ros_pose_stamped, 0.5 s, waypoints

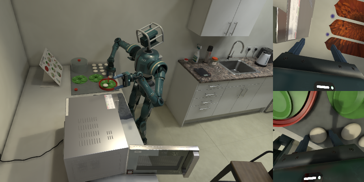R 253 -348 926, -1 1 -100, 51 -86 -1, 67. L 560 291 1309, 100 -2 -9, 9 -2 100, 88. Base. Camera 1120 1242 2056, -51 -63 -59, -82 56 11
right_pose: {position: {x: 0.2531, y: -0.3479, z: 0.9258}, orientation: {x: -0.965, y: -0.264, z: 0.002, w: 0.004}}
right_gripper: {position: 0.0675}
left_pose: {position: {x: 0.5599, y: 0.2912, z: 1.3086}, orientation: {x: 0.531, y: 0.513, z: 0.478, w: 0.476}}
left_gripper: {position: 0.0879}
base: {forward: 0.0000, left: 0.0000, turn_left: 0.000}

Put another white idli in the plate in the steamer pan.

right_pose: {position: {x: 0.2540, y: -0.3465, z: 0.9381}, orientation: {x: -0.964, y: -0.264, z: 0.002, w: 0.004}}
right_gripper: {position: 0.0489}
base: {forward: 0.0001, left: 0.0002, turn_left: 0.000}
